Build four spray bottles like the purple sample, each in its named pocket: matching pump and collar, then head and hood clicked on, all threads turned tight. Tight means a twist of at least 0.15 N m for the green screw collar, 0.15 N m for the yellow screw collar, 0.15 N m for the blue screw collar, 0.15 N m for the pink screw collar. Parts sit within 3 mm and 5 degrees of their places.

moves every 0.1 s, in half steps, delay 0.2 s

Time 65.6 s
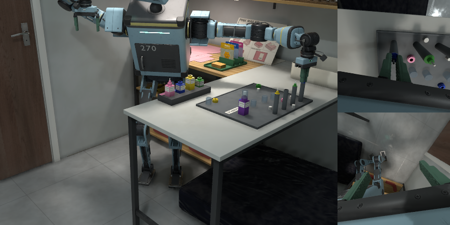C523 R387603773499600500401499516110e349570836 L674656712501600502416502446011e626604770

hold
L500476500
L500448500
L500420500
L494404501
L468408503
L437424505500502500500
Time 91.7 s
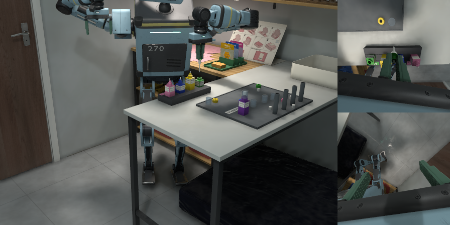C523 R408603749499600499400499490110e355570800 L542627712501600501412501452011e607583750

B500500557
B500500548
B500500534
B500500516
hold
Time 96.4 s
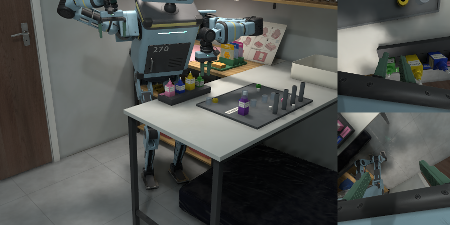C523 R428603732499600499405499468110e364570769 L552657734500600501404501472025e618596771

L537552414497564499500
L527548437497546499500
L513542464497526499500
L506528486497512499500
L502512495
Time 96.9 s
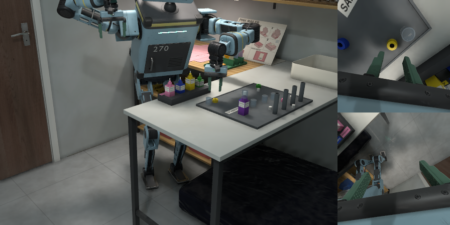C523 R428603732499600499405499468110e364570769 L562670711500600502405500530043e613604766

hold
L498500501500500500500
hold
L500514500
L500532500
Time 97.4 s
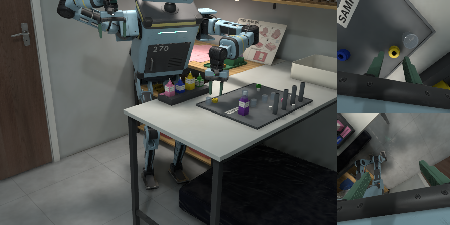C523 R428603732499600499405499468110e364570769 L562674709501600501406500535043e612606765

L498540501
L498536501
L500524500
L500514500
hold
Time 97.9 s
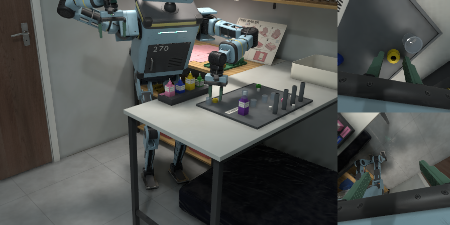C523 R428603732499600499405499468110e364570769 L562681709501600501407500536043e611610765

hold
L502500499500500500481
hold
hold
hold
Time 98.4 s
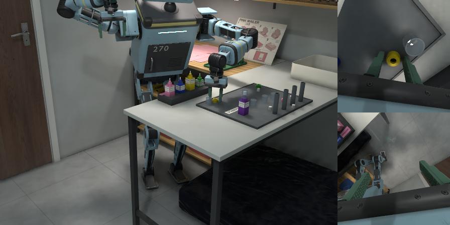C523 R428603732499600499405499468110e364570769 L562683709501600501407500535042e611611765

hold
hold
L496478502500498500500
L494456505500490500500
L484438517500470500500e505462502
L468432530500450500500
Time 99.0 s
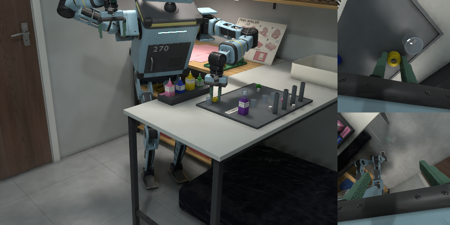C523 R428603732499600499405499468110e364570769 L562679709501600501406500534029e611610765

L459432539500434500500
L454436546501424502500
L451442549503418501500
L448444548502414499500e490464494
L448446548502414499500e487462493
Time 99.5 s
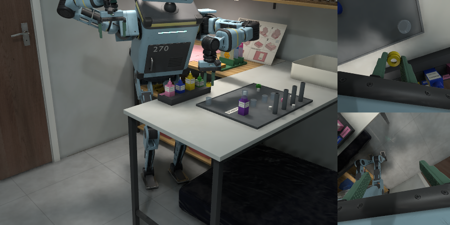C523 R428603732499600499405499468110e364570769 L552662718500600500402500479029e612601765

L449444550500414500500e486458494
L449446550501416502500e482458491
L449452550501416502500e479458493
L453468544500420500500
L458486541502428499500
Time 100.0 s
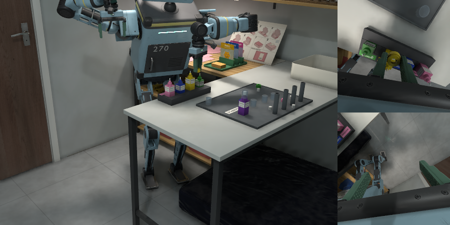C523 R428603732499600499405499468110e364570769 L538647732501600500447500415029e608590763

L472508525501452502500
L488526511501476502500
L497522504
hold
hold
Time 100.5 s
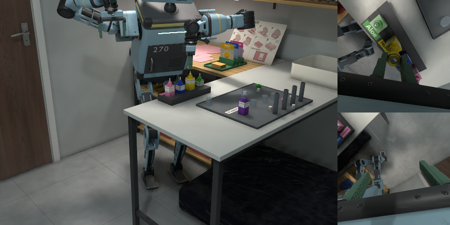C523 R428603732499600499405499468110e364570769 L531647739501600501491501400029e603586761

hold
L502516499
L502532499
L500536500
L498532501
L499524503
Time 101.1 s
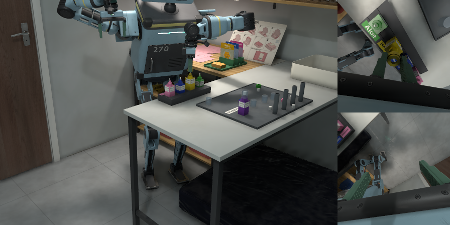C523 R428603732499600499405499468110e364570769 L531651739501600501491501400029e604588760

L500516500500508500500
L500508500500548500500
L500506500500592500500
L500506500500614500500e502510499
L500506500500618500500
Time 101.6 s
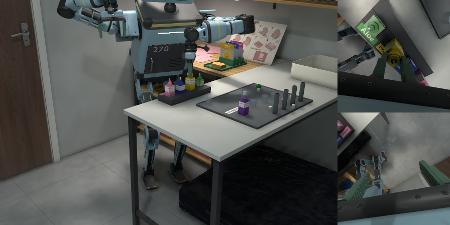C523 R428603732499600499405499468110e364570769 L531656739501600501476501403029e604592760

L500508500500620500500
L500504500500618500500e500504500
L502502499500618500500
L500502500500618500500
L500502500500616500500
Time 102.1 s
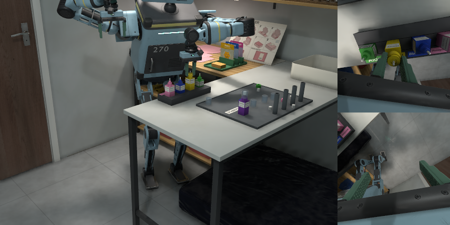C523 R428603732499600499405499468110e364570769 L531657739501600501403501476029e604594759

L500502500500616500500
L500502500500618500500e503502501
L500502500500618500500
L500502500501618502500
L500502500501618502500
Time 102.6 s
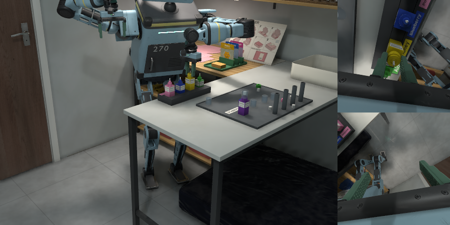C523 R428603732499600499405499468110e364570769 L531657739501600501435500576029e604596759

L500502500501618502500
L500502500500616500500e503500501
L500502500500618500500
L500502500500618500500
L500502500501616502500
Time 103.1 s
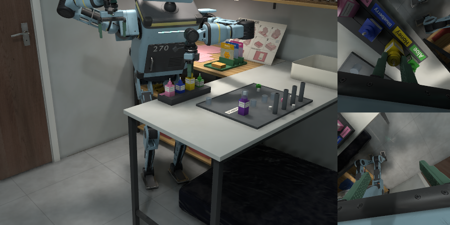C523 R428603732499600499405499468110e364569769 L531657739501600500539499592029e604598759

L501502502501618502500
L501502502500616500500e500500500
L500502500500616500500
L500502500502618499500
L500504500502618499500
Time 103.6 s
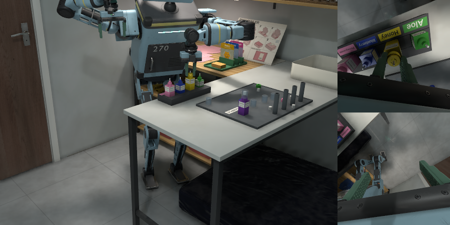C523 R428603732499600499405499468110e364570769 L531657739500600500600500506029e604599759

L501504502500618500500e500502500
L501504502500610500500
L502502499500568500500
L502502499502524499500
hold
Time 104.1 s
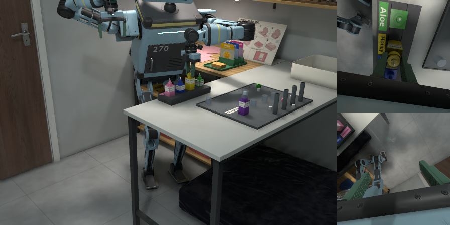C523 R428603732499600499405499468110e364570769 L531657739500600500552500414029e604600759

hold
L500500500500500500512
L500498500500492500500
L500498500500450500500
L500498500500406500500
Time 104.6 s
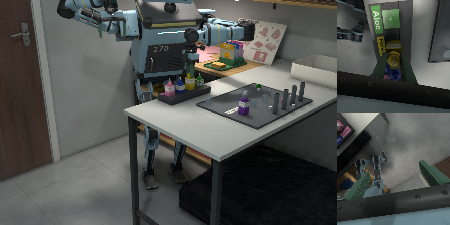C523 R428603732499600499405499468110e364570769 L531657739500600501542500409031e604601759

L500500500500386500500e500494500
L500500500500382500500
L500500500502382499500
L500500500502382499500e497494499
L500500500500384500500
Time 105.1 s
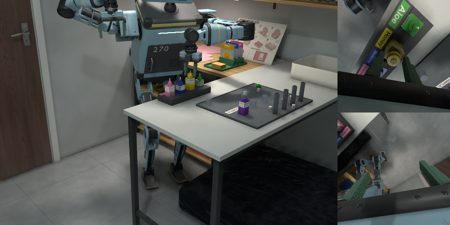C523 R428603732499600499405499468110e364570769 L531657739500600500595500467041e604600759

L500500500500382500500
L500500500500382500500e500494500
L500500500500382500500
L500500500500380500500
L500500500500382500500e501490502
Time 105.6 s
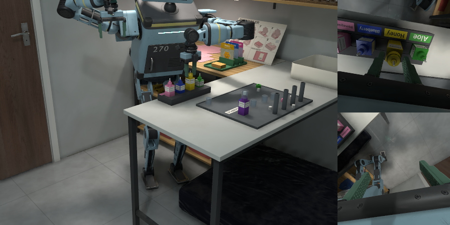C523 R428603732499600499405499468110e364570769 L531657739501600501572499570041e604599759

L500500500500382500500
L500500500500382500500
L500502500500382500500
L500500500500382500500e500494500
L500498500500382500500
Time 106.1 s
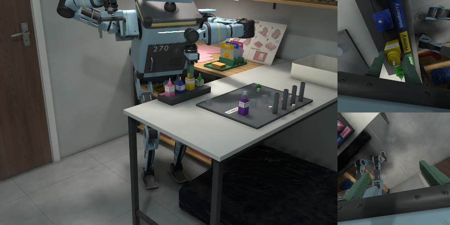C523 R428603732499600499405499468110e364570769 L531657739501600501468500595041e604597759

L500500500500382500500
L500500500500382500500e498486501
L500500500500382500500
L500498500500382500500
L500500500500382500500
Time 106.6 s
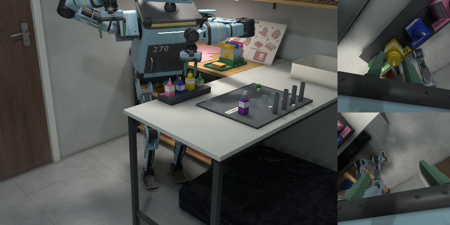C523 R428603732499600499405499468110e364570769 L531657739500600501401500514041e604595759

L500500500500382500500
L500500500500382500500e497492499
L500500500500382500500
L500500500500390500483
L500498500500432500500
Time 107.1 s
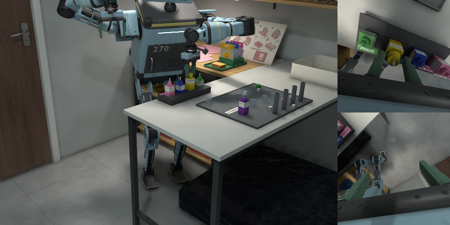C523 R428603732499600499405499468110e364570769 L531657739501600500444500417041e604593760

hold
L500500500500496500500
hold
hold
L500502500502550499500
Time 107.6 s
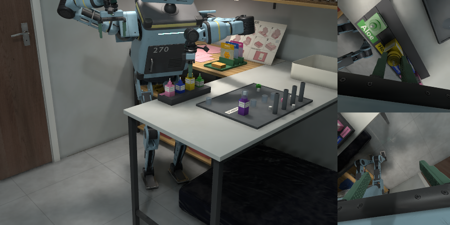C523 R428603732499600499405499468110e365570770 L531657739501600500493500400029e604593760

L500502500502600499500
L500502500500618500500
L501502502500618500500e503506501
L501502502500618500500
L500502500502618499500
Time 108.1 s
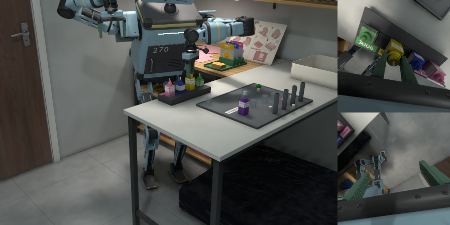C523 R428603732499600499405499468110e365570770 L531657739501600500439501421029e604595759

L500502500502618499500
L500502500500618500500e500502500
L503502501500618500500
L503502501500618500500
L502502499499620498500
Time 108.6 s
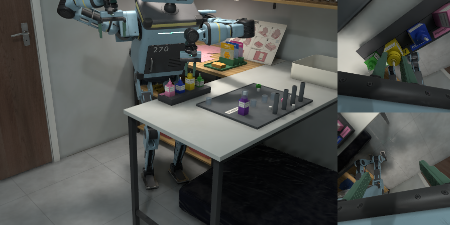C523 R428603732499600499405499468110e364570769 L530657739500600500402500520029e604596759

L500502500499620498500
L500502500499618498500
L502502499500618500500e500500500
L502502499500618500500
L502502499500618500500
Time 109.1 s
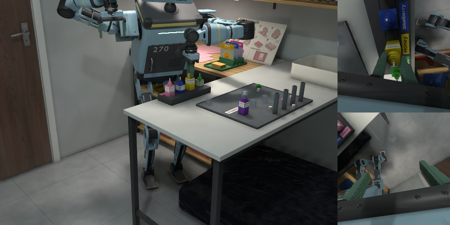C523 R428603732499600499405499468110e364570769 L531657739501600501474499597029e604599759

L500502500498618501500
L500502500498620501500
L500502500500618500500e499502498
L499502498500618500500
L500502500500618500500
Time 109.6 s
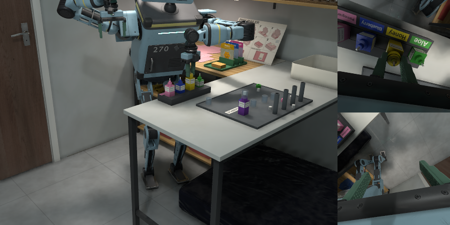C523 R428603732499600499405499468110e364570769 L531658739501600501576499565029e604601759

L500502500500618500500e503500501
L500502500500618500500
L500502500500618500500
L500502500501618502500
L500502500501610502500e500506500
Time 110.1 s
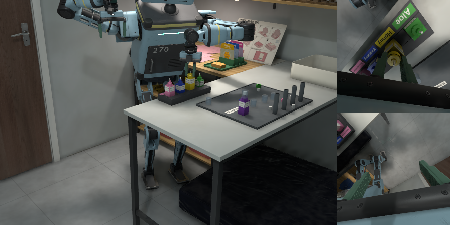C523 R428603732499600499405499468110e365570770 L531658739501600500592499461029e604601759

L500502500500570500500
hold
hold
hold
L500502500500500500512
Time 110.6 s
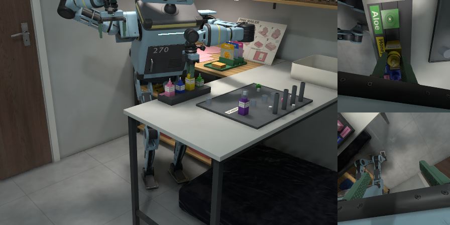C523 R428603732499600499405499468110e365571770 L531658739501600500541500409029e604602759

L500500500500492500500
L500500500500450500500
L500498500500406500500
L500500500501386502500e501492502
L500500500501382502500
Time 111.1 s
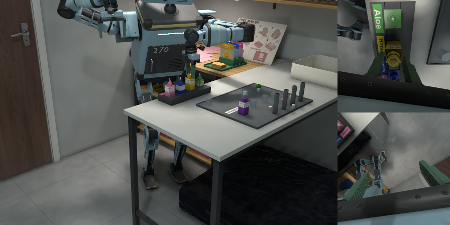C523 R428603732499600499405499468110e365570770 L531658739501600500554500416041e604602759

L500500500500382500500
L500500500500382500500
L500500500500382500500e500494500
L500500500500382500500
L500500500500384500500
